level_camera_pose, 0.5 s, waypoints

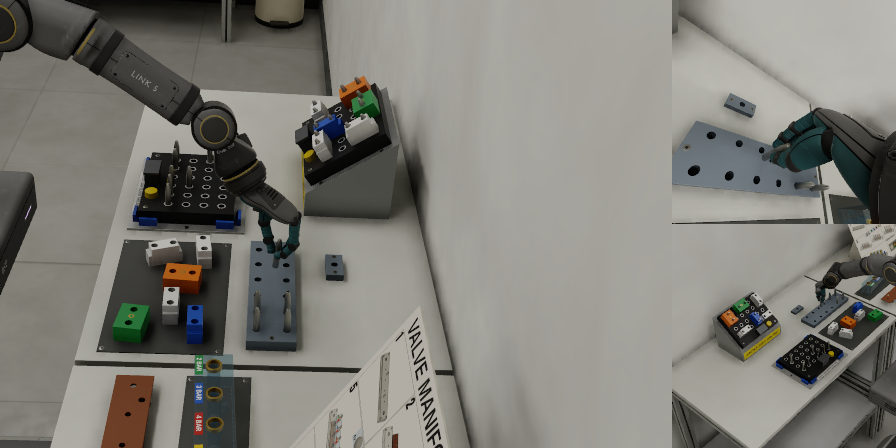R -24 804 1148, -2 100 4, 93 3 -38, 3, tips 12 31 105, 18 49 106, 4 45 105. Base. Camera 880, 4 55 84, 100 -8 0
R494701537498600504593503462003t500500500i500500500m500500500 B500500500

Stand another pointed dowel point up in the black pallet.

R476699567490598516592515463000t502505498i499495498m500499500
